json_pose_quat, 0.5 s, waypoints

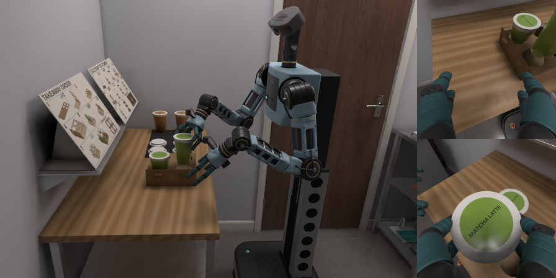R 507 83 182, 50 50 -71, 71 -70 0, 77, tips 18 -46 131, 19 47 131, -19 41 132, -19 -41 132. L 449 293 149, 67 -24 -71, -34 -94 0, 112, tips 19 66 131, 19 -66 131, -19 -66 131, -19 66 131. Base. Camera 488 1390 717, -6 -93 -37, -100 6 2
{"right": {"position": [0.507, 0.083, 0.182], "rotation": [0.145, -0.854, -0.356, -0.352], "gripper": 0.077, "thumb": [0.018, -0.046, 0.131], "index": [0.019, 0.047, 0.131], "middle": [-0.019, 0.041, 0.132], "ring": [-0.019, -0.041, 0.132]}, "left": {"position": [0.449, 0.293, 0.149], "rotation": [0.066, 0.910, -0.160, 0.377], "gripper": 0.112, "thumb": [0.019, 0.066, 0.131], "index": [0.019, -0.066, 0.131], "middle": [-0.019, -0.066, 0.131], "ring": [-0.019, 0.066, 0.131]}, "base": [0.000, 0.000, 0.000]}

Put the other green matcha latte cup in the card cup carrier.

{"right": {"position": [0.506, 0.086, 0.125], "rotation": [0.146, -0.854, -0.351, -0.355], "gripper": 0.062, "thumb": [0.018, -0.027, 0.131], "index": [0.019, 0.017, 0.129], "middle": [-0.019, 0.017, 0.129], "ring": [-0.019, -0.017, 0.129]}, "left": {"position": [0.449, 0.292, 0.150], "thumb": [0.019, 0.066, 0.132]}}
